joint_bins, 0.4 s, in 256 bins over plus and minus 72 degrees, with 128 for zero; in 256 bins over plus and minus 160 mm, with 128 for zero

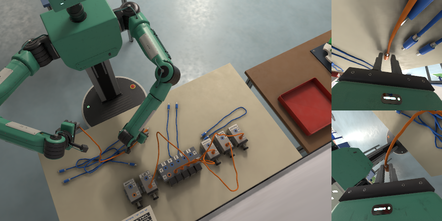R joints 110 48 -103 93 -35 101 1, 505 -223 340, -57 36 -74, 52 -54 -66, 13. L joints 89 3 -120 75 -79 94 5, 553 60 19, -24 50 -83, -90 -43 0, 24. Torso joints 652. Base. Camera 1057 -62 1389, -37 19 -91, 47 88 -1

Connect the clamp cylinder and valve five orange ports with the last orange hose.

128 128 128 128 128 128 128 0 127 128 128 127 128 128 128 57 128 128 128 128
